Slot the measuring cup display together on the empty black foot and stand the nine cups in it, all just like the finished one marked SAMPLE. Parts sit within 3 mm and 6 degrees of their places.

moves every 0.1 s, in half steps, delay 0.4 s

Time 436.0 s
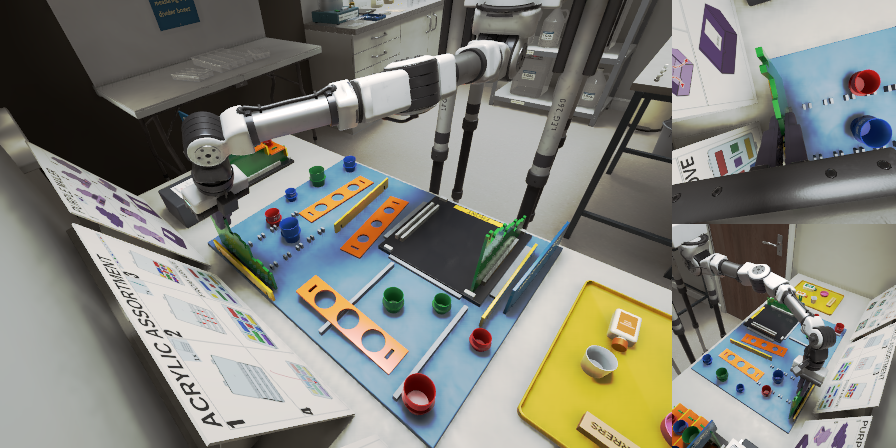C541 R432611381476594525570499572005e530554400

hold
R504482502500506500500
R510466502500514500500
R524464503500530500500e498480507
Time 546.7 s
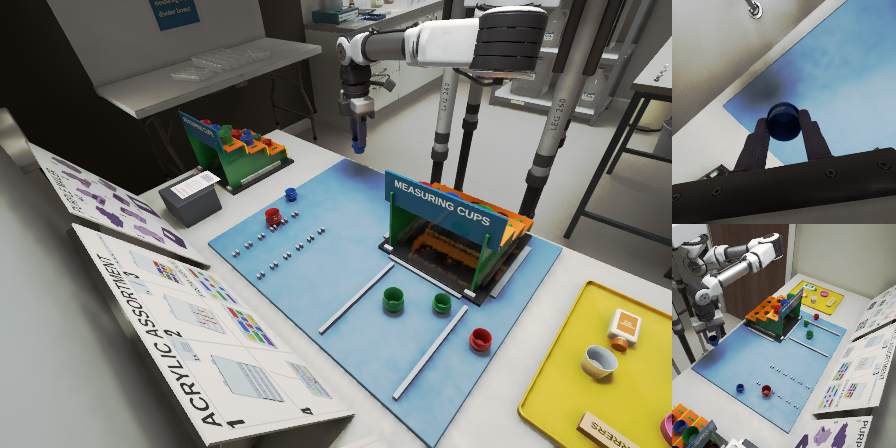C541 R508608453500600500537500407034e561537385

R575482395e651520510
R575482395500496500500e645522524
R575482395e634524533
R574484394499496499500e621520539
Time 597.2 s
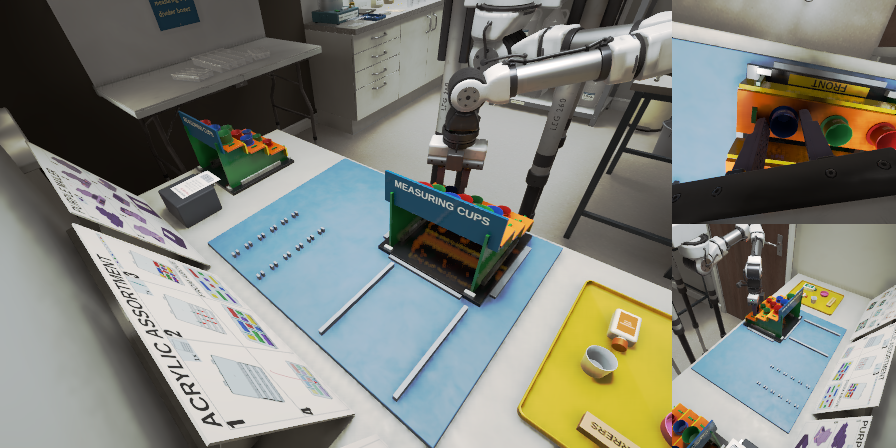C541 R557619405500600500593500465036e645544394

R445428544501502499540e438460472
R430432557501500499540e412486453
R423438564500500500540e397494448
R423448564501500501528e388504450
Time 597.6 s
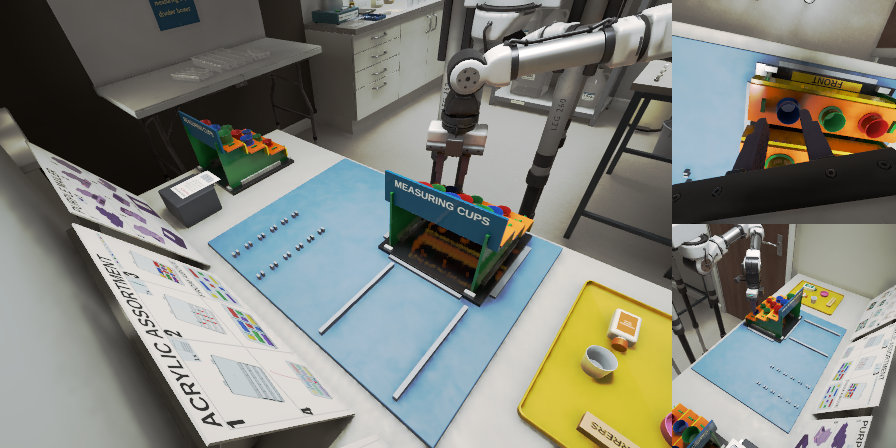C541 R555610406500600500594500465036e644539396

R427462560e387496461
R442482549
R463504531
R482514513
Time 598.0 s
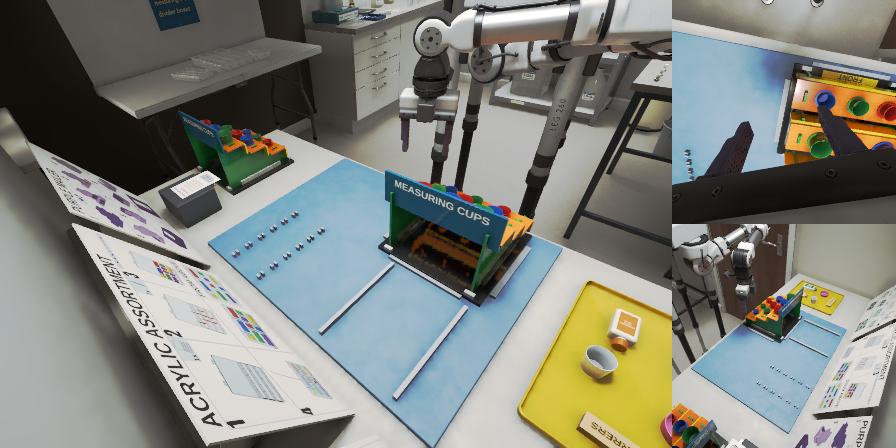C541 R541596418501600500594499465083e628535388

R493510504
hold
hold
hold
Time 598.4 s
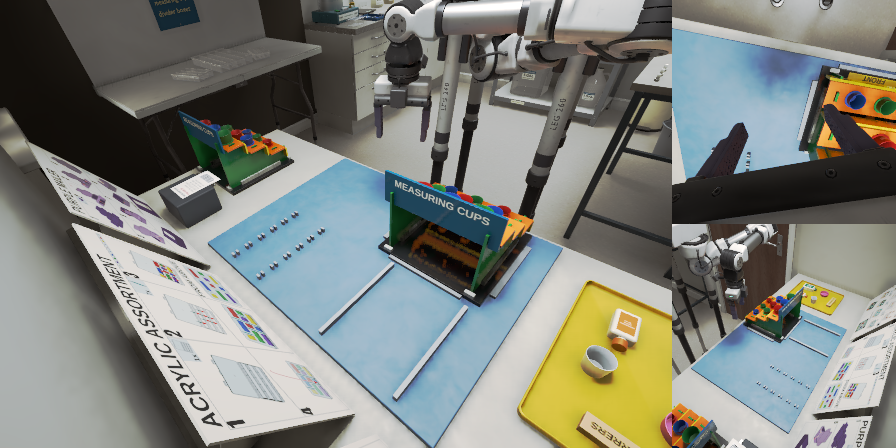C541 R530594426501600500594499465090e609533382

hold
hold
hold
hold
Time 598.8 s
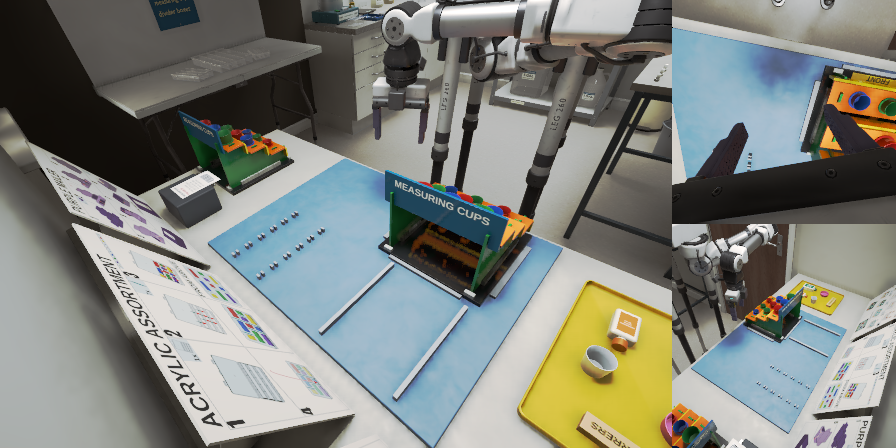C541 R530594427500600500594500465090e608533382

hold
hold
hold
hold
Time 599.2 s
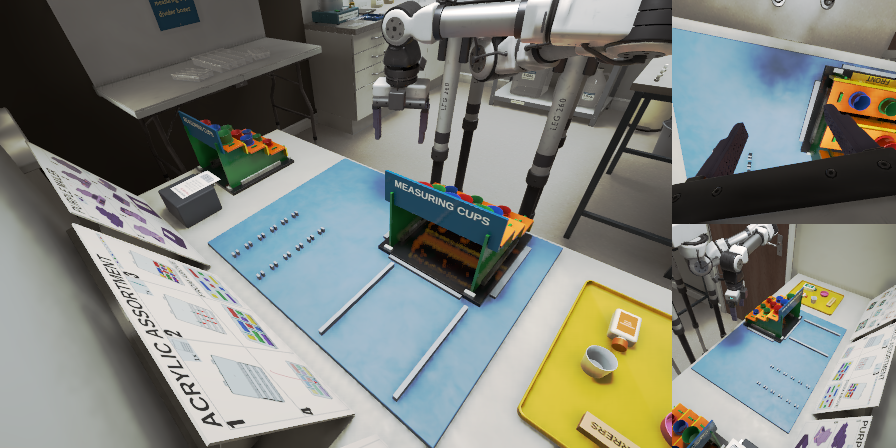C541 R530594427500600500594500465090e608533382

done
